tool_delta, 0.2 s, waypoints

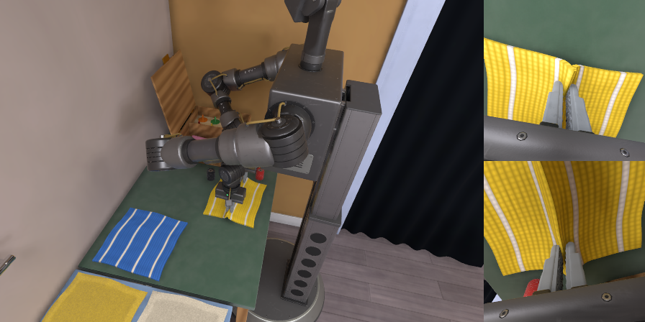R 57 933 950, -1 100 0, -96 -1 29, 6. L 5 933 778, 0 100 0, -96 0 29, 6. Base. Camera 969, 4 65 76, 100 -6 0

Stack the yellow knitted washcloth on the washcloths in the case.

R500500480500500500501 L500500479500500501495 B500500500
